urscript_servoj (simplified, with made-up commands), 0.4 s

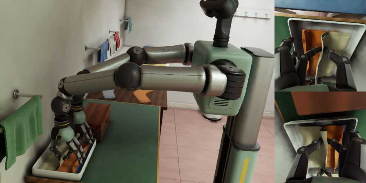R joints 91 -12 -127 36 -64 28 -30, 671 5 56, 5 1 -100, -100 8 -4, 0, tips 0 0 143, 23 78 145, 0 18 145, -23 87 142. L joints 93 9 -126 46 -67 27 -53, 675 179 58, -5 0 -100, 100 -7 -5, 0, tips 0 16 144, 23 -78 145, 0 -1 145, -23 -78 145. Torso joints 741. Base. Camera 403 1212 733, -1 -94 -33, -100 -2 8
right: servoj([1.5829, -0.2131, -2.2204, 0.6269, -1.1195, 0.4855, -0.5257])
right: rq_move(255)
right: set_thumb([0.000, 0.000, 0.143])
right: set_index([0.023, 0.078, 0.145])
right: set_middle([0.000, 0.018, 0.145])
right: set_ring([-0.023, 0.087, 0.142])
left: servoj([1.6258, 0.1522, -2.1919, 0.8064, -1.1742, 0.4783, -0.9229])
left: rq_move(255)
left: set_thumb([0.000, 0.016, 0.144])
left: set_index([0.023, -0.078, 0.145])
left: set_middle([0.000, -0.001, 0.145])
left: set_ring([-0.023, -0.078, 0.145])
set_torso([0.741])
set_base([0.000, 0.000, 0.0000])

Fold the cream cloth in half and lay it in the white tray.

right: servoj([1.5716, -0.2331, -2.2483, 0.5819, -1.1284, 0.5431, -0.5449])
right: set_thumb([0.000, 0.010, 0.138])
right: set_middle([0.000, 0.003, 0.140])
right: set_ring([-0.023, 0.088, 0.140])
left: servoj([1.6167, 0.1367, -2.2061, 0.7778, -1.1863, 0.5078, -0.9373])
left: set_thumb([0.000, 0.005, 0.140])
left: set_middle([0.000, 0.015, 0.137])
set_base([0.000, 0.000, 0.0004])
